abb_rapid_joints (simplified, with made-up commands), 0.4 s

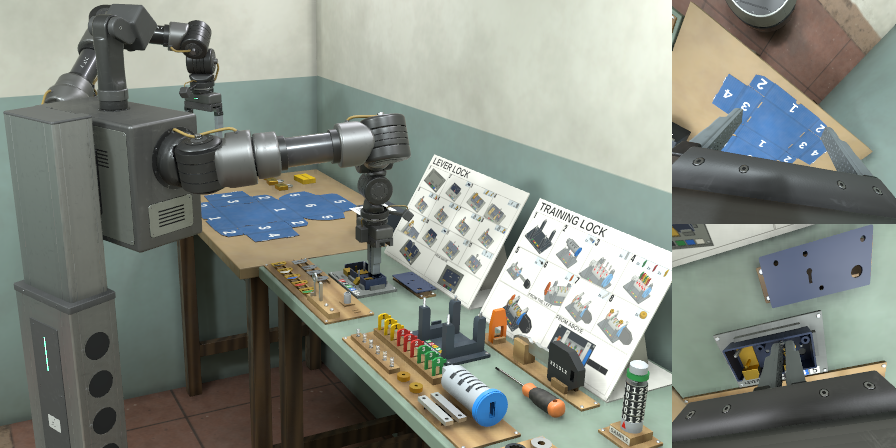R joints 100 44 -119 98 -67 4 -11, 523 -356 845, 0 0 -100, -43 -90 0, 7. L joints 130 28 -127 90 -75 35 145, 561 292 1089, 0 0 -100, 0 100 0, 110. Torso joints 698. Base. Camera -1047 -1542 1609, 73 61 -31, 64 -77 0
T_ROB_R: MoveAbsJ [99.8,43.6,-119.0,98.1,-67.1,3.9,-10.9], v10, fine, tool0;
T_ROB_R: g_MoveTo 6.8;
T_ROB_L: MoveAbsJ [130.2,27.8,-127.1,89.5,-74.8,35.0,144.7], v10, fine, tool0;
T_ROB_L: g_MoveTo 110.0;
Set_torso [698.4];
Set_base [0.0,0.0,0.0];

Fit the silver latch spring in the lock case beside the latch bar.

T_ROB_R: MoveAbsJ [98.5,43.4,-119.2,97.2,-66.2,3.1,-11.4], v30, fine, tool0;
T_ROB_R: g_MoveTo 4.2;
